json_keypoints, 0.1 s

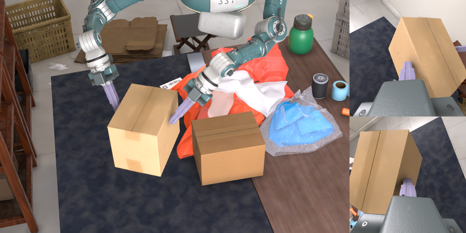R 252 -395 432, 48 20 -85, -31 -87 -38, 0. L 340 -235 427, 9 -70 -71, -65 -58 49, 0. Camera 1499 -408 1539, -72 11 -68, 21 98 -6
{"right": {"points": [194.3, -418.8, 534.1, 255.3, -386.0, 435.6, 249.0, -403.3, 427.9]}, "left": {"points": [328.7, -151.3, 511.8, 333.2, -241.2, 431.7, 346.2, -229.6, 421.9]}}

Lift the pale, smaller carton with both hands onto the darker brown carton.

{"right": {"points": [192.4, -411.3, 535.0, 254.2, -376.3, 437.7, 248.1, -393.7, 429.7]}, "left": {"points": [324.7, -147.4, 513.6, 327.8, -239.2, 435.7, 340.9, -227.9, 425.6]}}
